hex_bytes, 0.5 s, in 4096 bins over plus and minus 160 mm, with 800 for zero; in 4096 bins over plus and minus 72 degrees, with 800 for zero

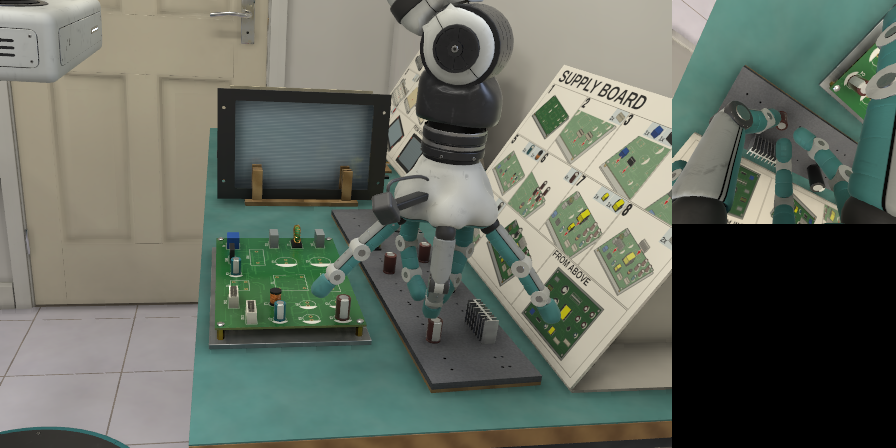R 119 309 609, -1 100 0, 10 0 100, 22, tips 0 -19 146, 111 -36 131, 11 15 146, -11 15 146, -112 -36 130. Base. Camera 376, 2 36 93, 100 -7 0

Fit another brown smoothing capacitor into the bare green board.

74D7DE85B8037FE757DBD800800800800800800800800800800800800800800800800800800
